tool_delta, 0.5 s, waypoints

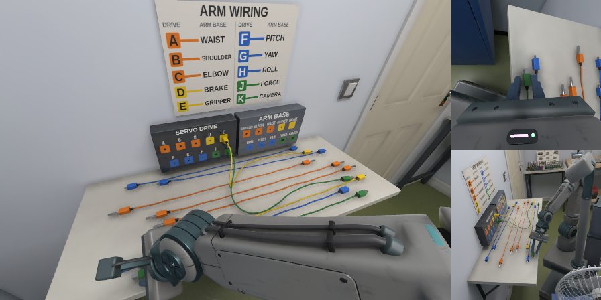R -171 430 154, -57 81 13, -32 -37 87, 22. Base. Head 6 36. Camera 464, 0 58 81, 100 0 0

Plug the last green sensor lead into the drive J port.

R495495509500500500499 B500500500
